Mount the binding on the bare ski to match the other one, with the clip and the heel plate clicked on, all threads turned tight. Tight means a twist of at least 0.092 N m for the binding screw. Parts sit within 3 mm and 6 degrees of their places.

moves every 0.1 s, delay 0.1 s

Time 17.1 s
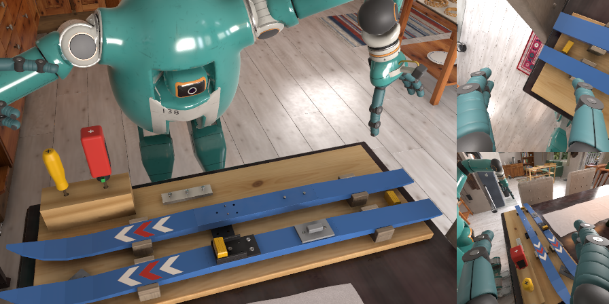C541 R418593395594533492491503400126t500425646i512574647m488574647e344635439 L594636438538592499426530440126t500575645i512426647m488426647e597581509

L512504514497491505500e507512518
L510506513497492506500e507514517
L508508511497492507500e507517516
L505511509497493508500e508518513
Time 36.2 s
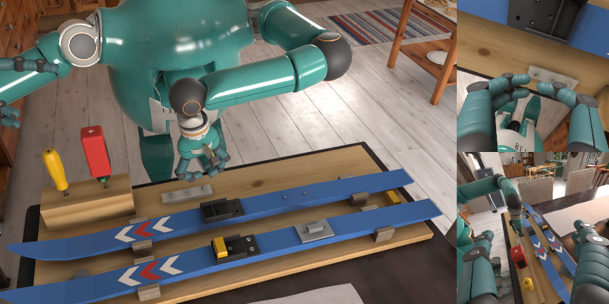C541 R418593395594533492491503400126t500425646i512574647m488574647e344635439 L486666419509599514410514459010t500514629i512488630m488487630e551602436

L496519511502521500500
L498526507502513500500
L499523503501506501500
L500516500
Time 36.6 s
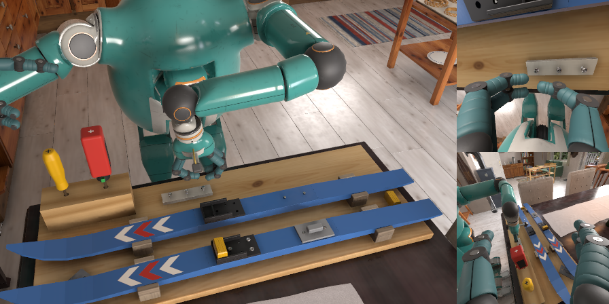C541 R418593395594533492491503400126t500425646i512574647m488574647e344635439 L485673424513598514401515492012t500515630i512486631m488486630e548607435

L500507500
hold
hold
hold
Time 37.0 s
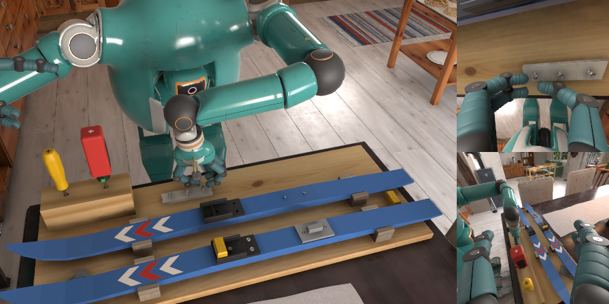C541 R418593395594533492491503400126t500425646i512574647m488574647e344635439 L485678424513598514401514493012t500515630i512486631m488486630e549610435

hold
L501502500500500499500
L501504500
L500505500
L500505500
L500505500
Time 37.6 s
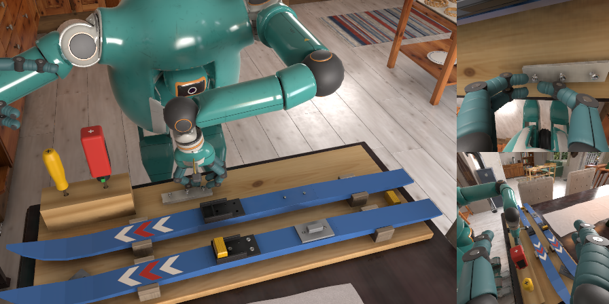C541 R418593395594533492491503400126t500425646i512574647m488574647e344635439 L485679424514598514401515493012t500515630i512486631m488486630e548610435

L500505500
L500504500
L500503500
hold
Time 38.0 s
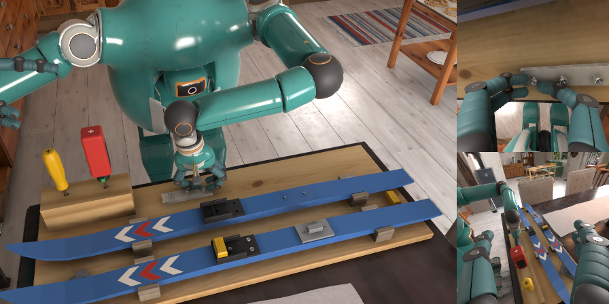C541 R418593395594533492491503400126t500425646i512574647m488574647e344635439 L485681424513598514401515493011t500515629i512486631m488486630e548611435

Lt500501501
hold
hold
Lt500502502
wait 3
L501501499t500502502
L501500499t500503503
hold
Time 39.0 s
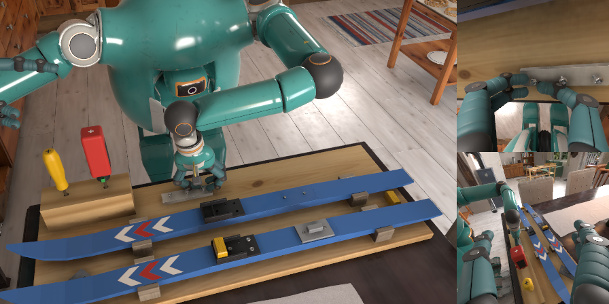C541 R418593395594533492491503400126t500425646i512574647m488574647e344635439 L485681424513598514401514493011t500514629i512486631m488486630e548612435

hold
Lt500497501i500504500m500504500
Lt500495500i500505500m500505500
Li500505500m500505500
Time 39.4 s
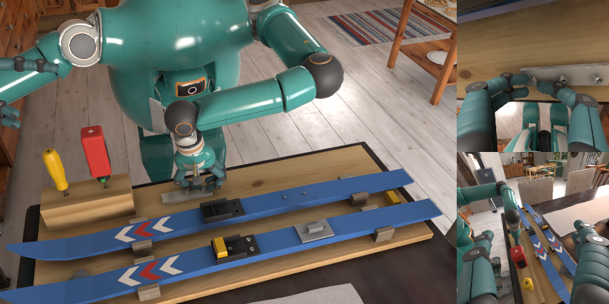C541 R418593395594533492491503400126t500425646i512574647m488574647e344635439 L485681424513598514401514493009t500514630i512488631m488488630e548611435

Lt500496500i500505500m500505500
L501500500t500501500i500501500m500505500
Lt500501500i500501499m500500499
Lt500499498i500502498m500499499
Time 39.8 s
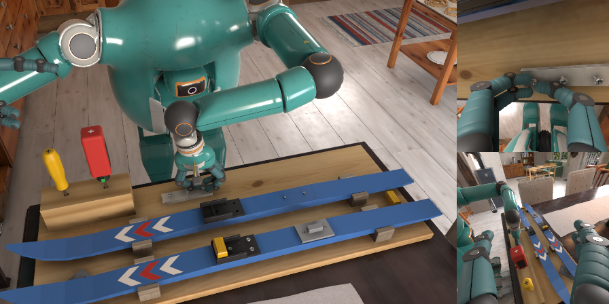C541 R418593395594533492491503400126t500425646i512574647m488574647e344635439 L485681424513598514401515493002t500511630i512490631m488494631e548611435

hold
Lt500498499i500502499m500501500
Lm500501500
hold
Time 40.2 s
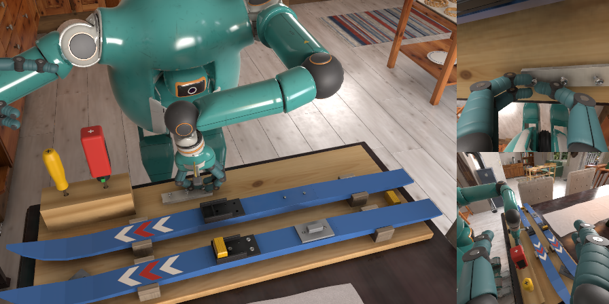C541 R418593395594533492491503400126t500425646i512574647m488574647e344635439 L485681424514598514401515493002t500511629i512491630m488493630e548611435

L500499500
L500495500
L500491500
L500489500
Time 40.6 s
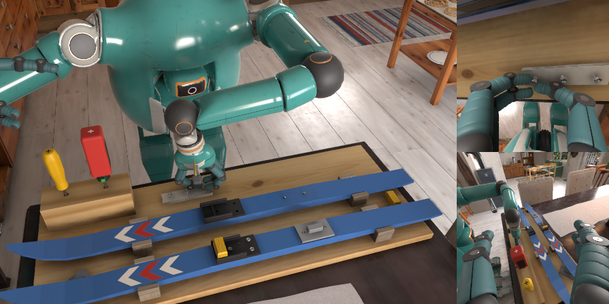C541 R418593395594533492491503400126t500425646i512574647m488574647e344635439 L485680424514598514401515493001t500511629i512491630m488493630e548611435

L500487499
L503484491500499500500
L507480480
L511478470500498500500
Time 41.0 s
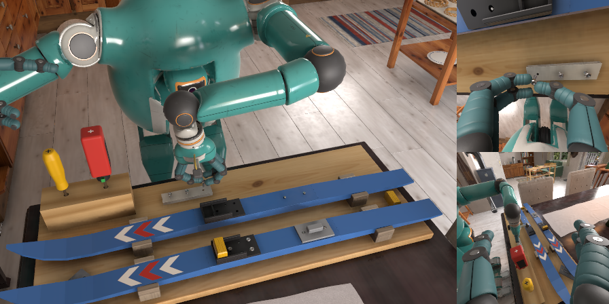C541 R418593395594533492491503400126t500425646i512574647m488574647e344635439 L486673421513598514401515492001t500510629i512491630m488493630e549608435

L514477464
L514478464500499500500
L513482466500499499500
L510497475500499499500
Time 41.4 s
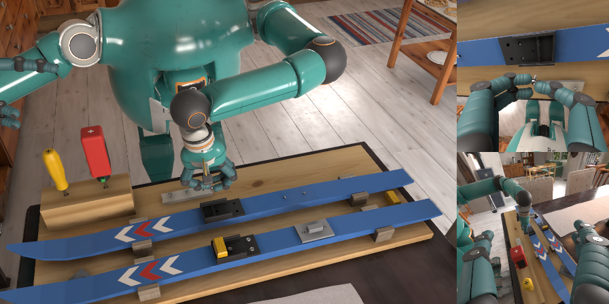C541 R418593395594533492491503400126t500425646i512574647m488574647e344635439 L491663405513598515402514490001t500510629i512491630m488493630e548603435

L506510485499499500500
L503514493
L500511498
L499506500
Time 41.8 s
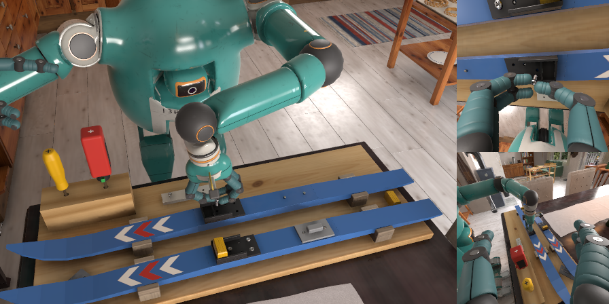C541 R418593395594533492491503400126t500425646i512574647m488574647e344635439 L494666399513598514402515489001t500510629i512491630m488493630e547604434

L500502500
hold
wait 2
L500502499
L501504498
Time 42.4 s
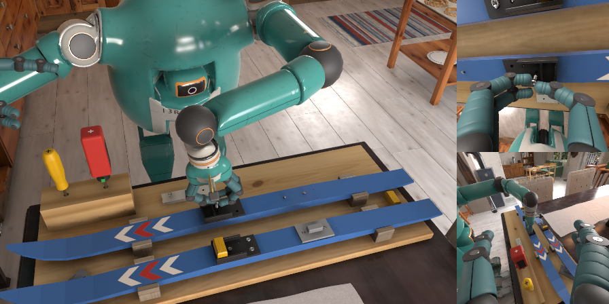C541 R418593395594533492491503400126t500425646i512574647m488574647e344635439 L494668399513598514402515489001t500510629i512491630m488493630e547605434

L500504498
L500503499
hold
hold
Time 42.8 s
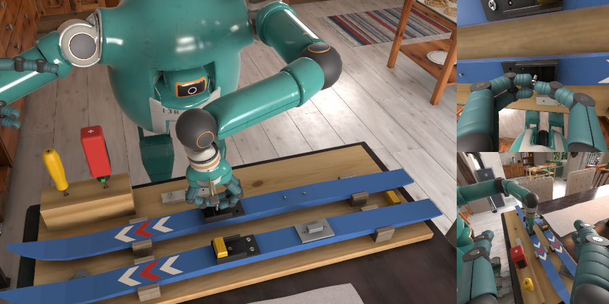C541 R418593395594533492491503400126t500425646i512574647m488574647e344635439 L494669399513598514402515489001t500510629i512491630m488493630e546606434

L500500500
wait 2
L500501500
hold
L500502500
L499502500
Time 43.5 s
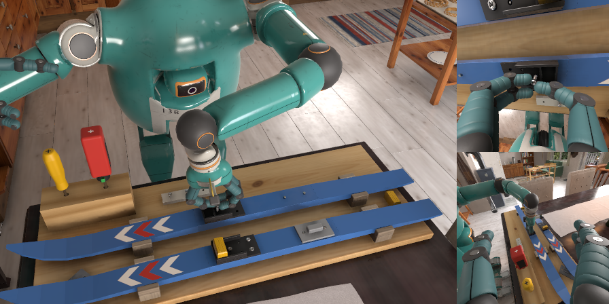C541 R418593395594533492491503400126t500425646i512574647m488574647e344635439 L494670399513598514402515489001t500510629i512491630m488493630e546606434

hold
L500501500
hold
hold
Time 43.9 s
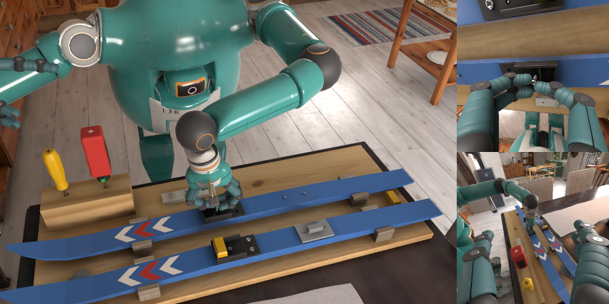C541 R418593395594533492491503400126t500425646i512574647m488574647e344635439 L494670399513598514402515489001t500510629i512491630m488493630e546606434

hold
L500501500
L500502500
L500502500
L500502500
hold
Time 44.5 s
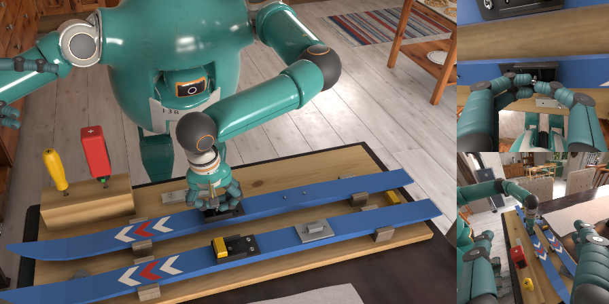C541 R418593395594533492491503400126t500425646i512574647m488574647e344635439 L494671399513598514402515489001t500510629i512491630m488493630e546607434

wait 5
L500501501
hold
Lt500499500
Lt500499500i500501500
Lt500501500i500499500m500499500
Lt500503500i500498500m500498500
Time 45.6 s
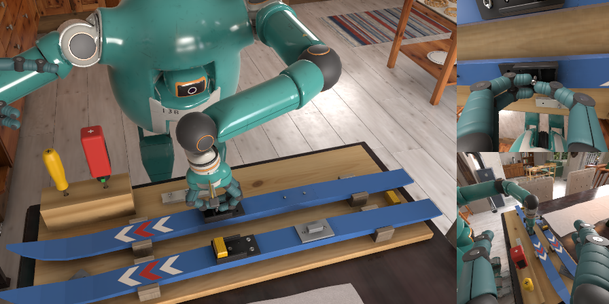C541 R418593395594533492491503400126t500425646i512574647m488574647e344635439 L494671399513598514402515489001t500510629i512491631m488494629e546607434

Lt500504500i500496499m500496500
Lt500504500
Li500498500m500497501
Lt500503501
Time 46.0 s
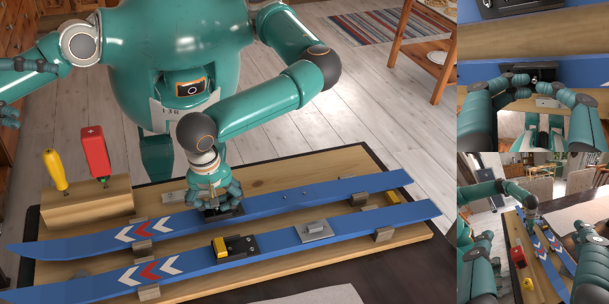C541 R418593395594533492491503400126t500425646i512574647m488574647e344635439 L494671399513598514402515489007t500513628i512487630m488491629e546607434

hold
Lm500498500
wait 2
L500496500
L500491500t500502502m500501500
L499483501500501500500t500500501m500499501
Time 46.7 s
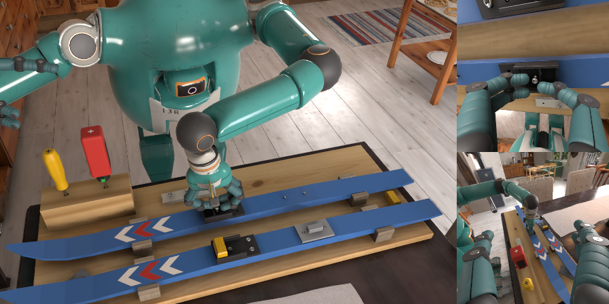C541 R418593395594533492491503400126t500425646i512574647m488574647e344635439 L494671399513598514402515489011t500516629i512487630m488488629e546607434

L498478502500503500500t500499500m500498501e499484501
L494485507500509500500i500499500
L490497512500515500500t500499500m500498501
L488504514500517500500
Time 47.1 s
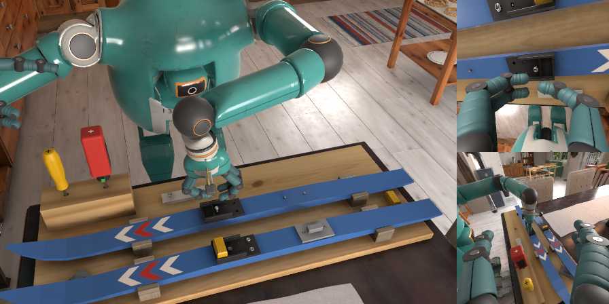C541 R418593395594533492491503400126t500425646i512574647m488574647e344635439 L493663401514598513401515495011t500515629i512487630m488487630e546602435

L487505514500517500500
L488506514500517500500
L489506514500517501500
L488506514501518501500
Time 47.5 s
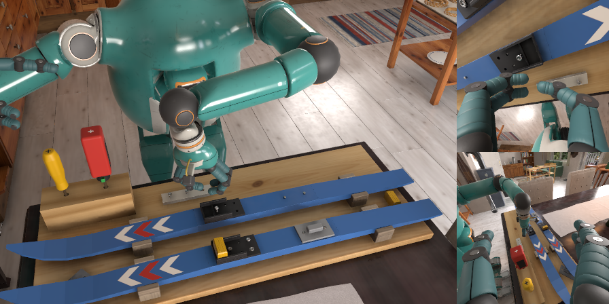C541 R418593395594533492491503400126t500425646i512574647m488574647e344635439 L487665407517598508403515521012t500515629i512486630m488486630e545602434

L488505513500517500500
L488505514500517500500
L488505514500517501500
L488507514500517501500
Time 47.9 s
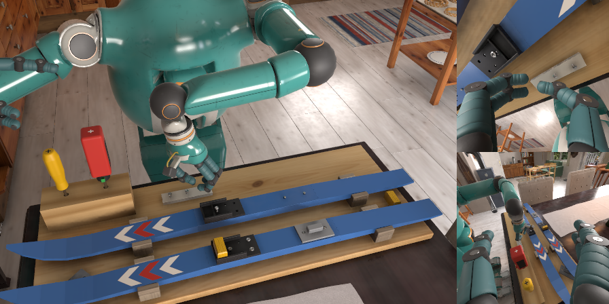C541 R418593395594533492491503400126t500425646i512574647m488574647e344635439 L482668413518598504412514546012t500515629i512486630m488486630e543603433

L489509514500517500500
L490514512500515500500
L493518509500511500500
L496518505500506500500
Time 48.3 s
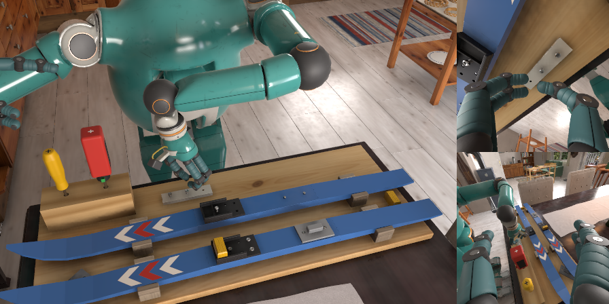C541 R418593395594533492491503400126t500425646i512574647m488574647e344635439 L477672419518598499427514567012t500515629i512486630m488486630e540605433

L499514501
L500507500
hold
L500500500
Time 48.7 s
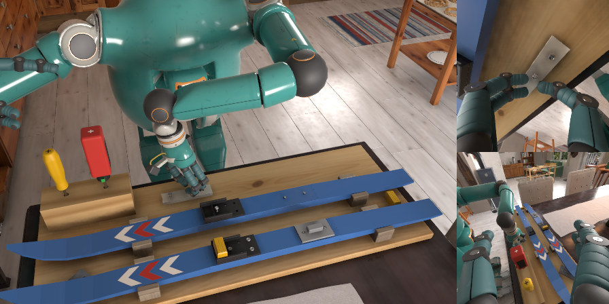C541 R418593395594533492491503400126t500425646i512574647m488574647e344635439 L476678420517598498430514570012t500515629i512486630m488486630e539609432

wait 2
L501502500501500500500
L501503500
L500505500
L500505500
